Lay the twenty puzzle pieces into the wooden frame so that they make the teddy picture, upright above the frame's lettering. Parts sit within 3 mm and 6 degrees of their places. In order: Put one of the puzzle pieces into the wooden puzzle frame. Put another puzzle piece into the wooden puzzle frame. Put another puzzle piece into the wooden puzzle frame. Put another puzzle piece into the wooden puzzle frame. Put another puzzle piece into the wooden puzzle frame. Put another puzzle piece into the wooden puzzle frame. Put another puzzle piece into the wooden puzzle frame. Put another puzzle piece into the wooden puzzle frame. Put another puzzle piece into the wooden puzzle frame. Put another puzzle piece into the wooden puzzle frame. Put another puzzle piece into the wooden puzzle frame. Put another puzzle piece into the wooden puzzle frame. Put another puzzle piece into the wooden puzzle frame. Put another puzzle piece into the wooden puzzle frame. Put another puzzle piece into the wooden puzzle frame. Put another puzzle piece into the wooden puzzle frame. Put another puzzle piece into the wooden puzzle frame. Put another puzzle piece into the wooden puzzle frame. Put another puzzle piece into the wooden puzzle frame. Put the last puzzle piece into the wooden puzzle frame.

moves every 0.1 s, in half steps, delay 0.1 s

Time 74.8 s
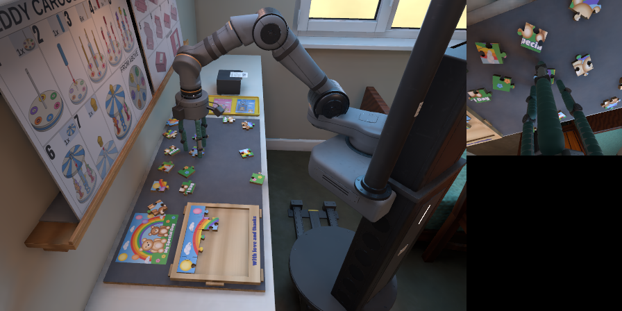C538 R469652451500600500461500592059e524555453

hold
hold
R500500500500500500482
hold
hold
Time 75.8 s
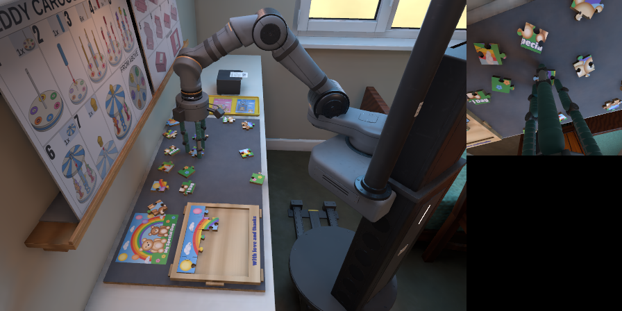C538 R469653451499600500461500592046e523556453

R500498500
R500494500
R500488500
R500482500
R500480500
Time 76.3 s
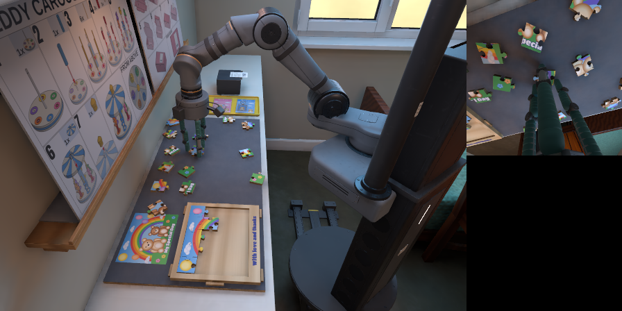C538 R469651451499600500461500592046e524555453

R500488500
R500496500
hold
hold
R502496489500494500500
R504492475500484500500
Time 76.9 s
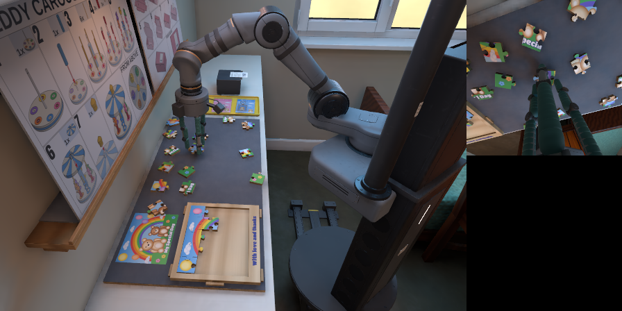C538 R469649451499600500461500592046e525554453

R509490448500468500500
R514492425500452500500
R516494406500442500500
R519496395500434500500
R520498391500432498500
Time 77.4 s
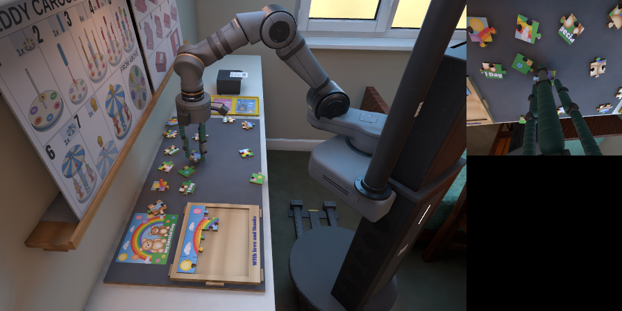C538 R472647436499600500432500573046e527552445

R520500389500430498500
R520500389498430500500
R520500391498432500500
R518498391498432500500
R518500391498432500500
